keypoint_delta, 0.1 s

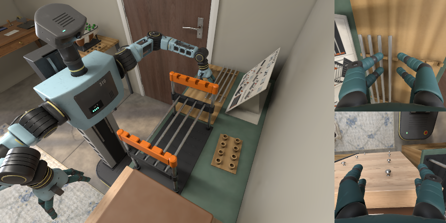R -375 580 168, 0 100 0, 55 0 83, 112, tips 19 -66 131, 19 66 131, -19 66 131, -19 -66 131. L 209 755 869, 22 97 -13, -83 26 49, 28, tips 19 22 130, 19 -22 131, -19 -23 131, -19 23 131. Base. Camera 835, -6 75 66, 100 7 0

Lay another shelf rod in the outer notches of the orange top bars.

R500500500t500500500i500500500m500500500r500500500 L501501501504498497496501502t500496500i500504500m500504500r500496500 B500500500
